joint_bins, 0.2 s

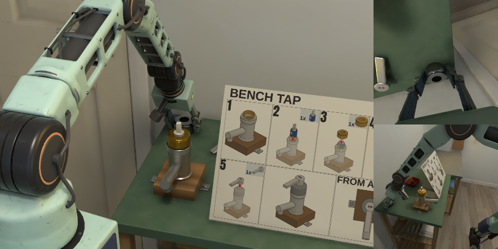R joints -6 71 1 68 -2 12 2, 763 88 26, 48 6 -88, -11 99 1, 58. Torso joints 440. Base. Camera -501 -497 918, 77 35 -54, 40 -91 -2

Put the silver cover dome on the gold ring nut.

128 128 128 128 128 128 128 88 128 128 128 128
